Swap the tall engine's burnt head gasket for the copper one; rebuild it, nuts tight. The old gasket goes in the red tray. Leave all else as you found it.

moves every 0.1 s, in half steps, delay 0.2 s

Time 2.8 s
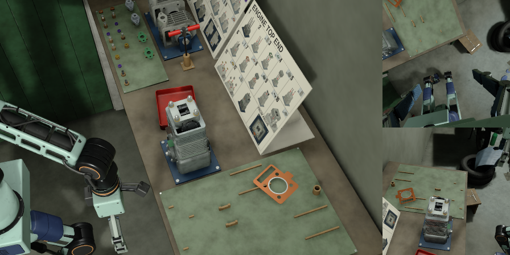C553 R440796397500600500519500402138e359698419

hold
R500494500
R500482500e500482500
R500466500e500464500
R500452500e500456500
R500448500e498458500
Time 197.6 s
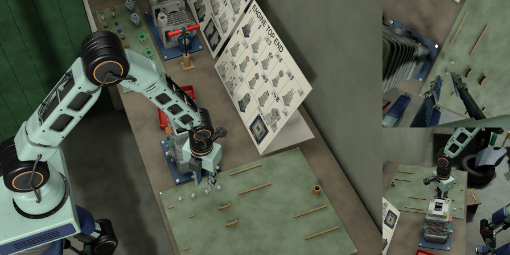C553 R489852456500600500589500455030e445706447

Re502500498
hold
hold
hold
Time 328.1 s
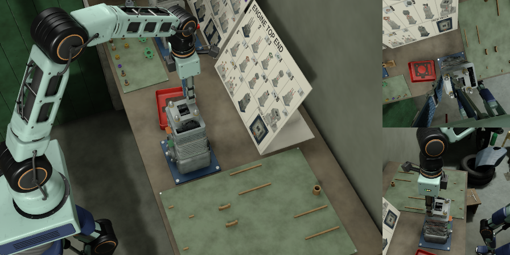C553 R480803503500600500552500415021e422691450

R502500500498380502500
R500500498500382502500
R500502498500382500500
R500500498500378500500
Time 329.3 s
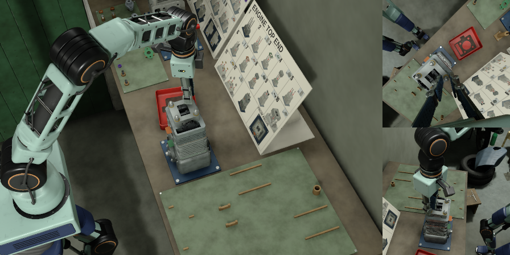C553 R480803503500600500498500600021e435695437

hold
hold
hold
hold
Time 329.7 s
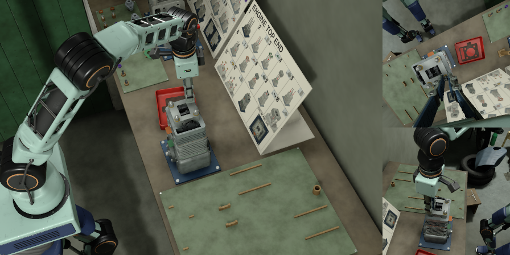C553 R480803503500600500485500599012e435695437

hold
R498500500500550500500
R498500500500600500500
R498500500500618500500
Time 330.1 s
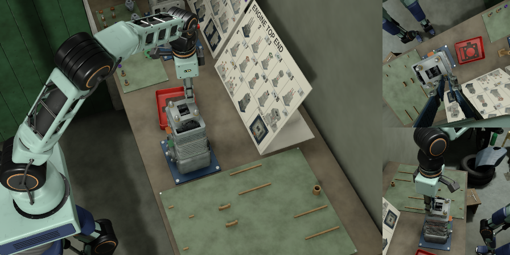C553 R480803503500600500510500600012e434694438

R498500500500620500500
R498500500500620500500
R498500502500620500500
R498500502500620500500
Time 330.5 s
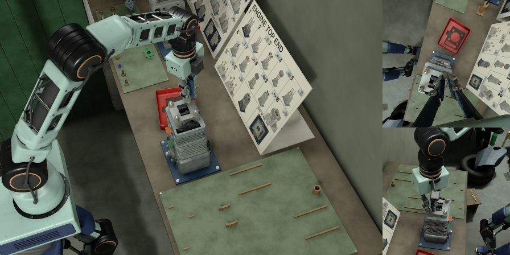C553 R480803503500600500577500564012e430692442

R498500502500620500500
R498500502500622500500
R498500502502620498500
R498500502502620498500
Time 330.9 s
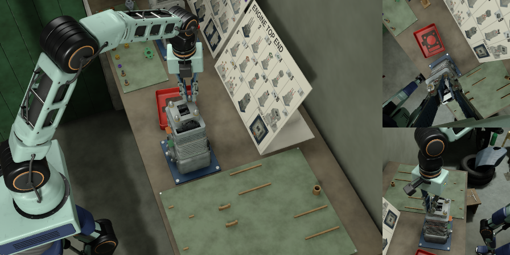C553 R480803503500600500598500479012e426691447

R498500502500620500500
R498500502500620502500
R498500502502620500500
R498500502502618500500
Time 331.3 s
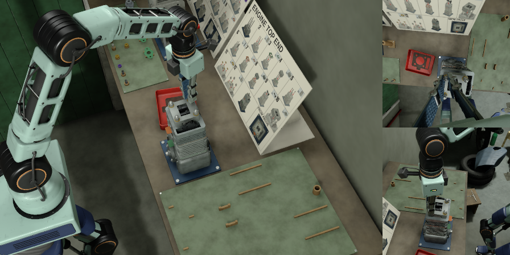C553 R480803503500600500544500410012e422691451

R498500502500620500500
R498500502500620500500
R498500502502618500500
R498500502502622500500
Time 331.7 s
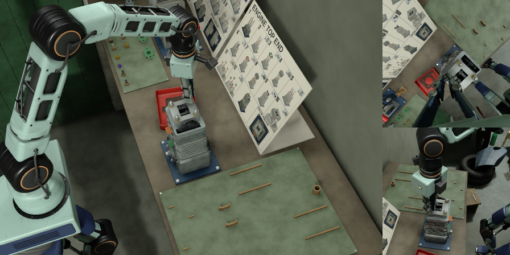C553 R480803502500600500459500409012e419691455

R498500502500620500500
R498500502500618500500
R498500502500618500500
R496500501500604500500
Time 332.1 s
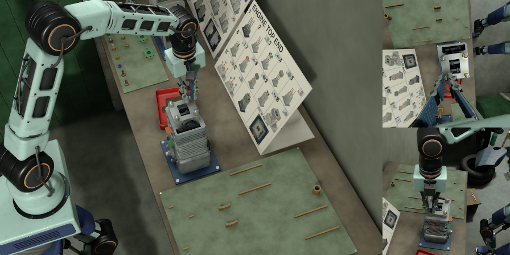C553 R481803502500600500403500476012e416691459

R496500501500580500510
R496500501500546500509
R498500502500518500500
hold
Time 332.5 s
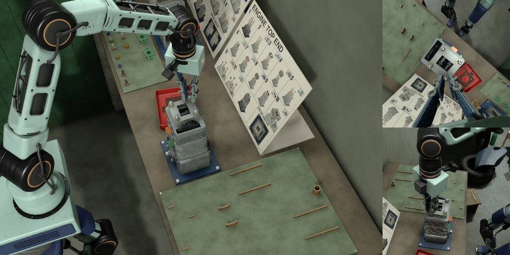C553 R480803503500600500406500535022e413692462

hold
hold
hold
R500500500500450500500
R500500500500400500500
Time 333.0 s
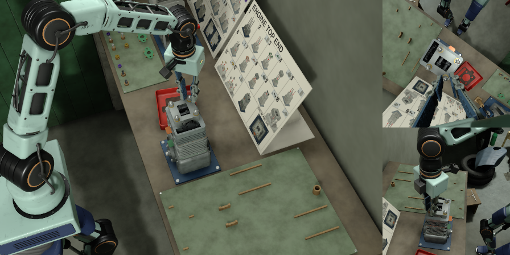C553 R480803503500600500407500537021e413692462

R500500498500380500500
R500500500500380500500
R500500500500380500500
R502500500500382500500
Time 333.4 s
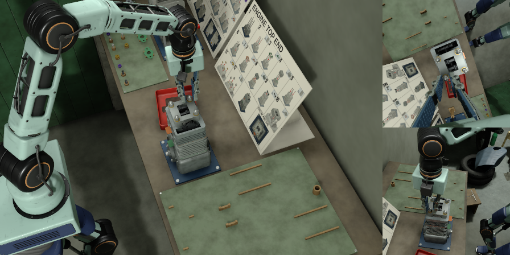C553 R480803503500600500410500457021e416691458

R502500498500380500500
R500500500500380500500
R500500500500378500500
R500500500500378500500
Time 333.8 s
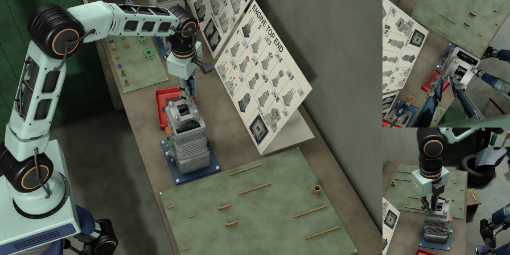C553 R480803503500600500476500403021e419691454

R500500500498378500500
R500500500498380500500
R500500500500380500500
R500500498500380502500
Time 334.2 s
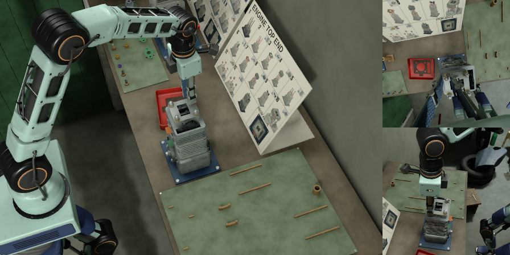C553 R480803503500600500562500421021e423691450

R500500500498380500500
R502500500500380500500
R500500500500380500500
R500500498498382500500
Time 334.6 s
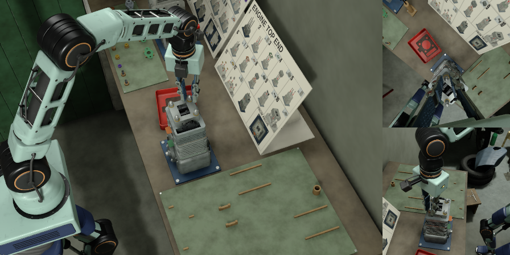C553 R480803503500600500600500500021e426691446

R498500500498380500500
R500500500500380502500
R500502500500380502500
R502502500500384500500
